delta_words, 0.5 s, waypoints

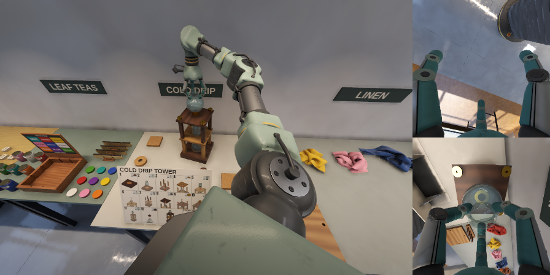R -62 332 670, 0 100 1, 74 -1 67, 42, tips 0 -26 146, 26 15 146, -26 16 145. L -355 324 -496, 0 100 0, 55 0 84, 142, tips 0 82 147, 71 -41 147, -71 -41 147. Base. Head -57 43. Camera 774, 0 69 73, 100 0 0

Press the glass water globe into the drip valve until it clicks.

R down 7 tipaway 0 open 1t500498500i501501500m498501500 L right 0 B500500500
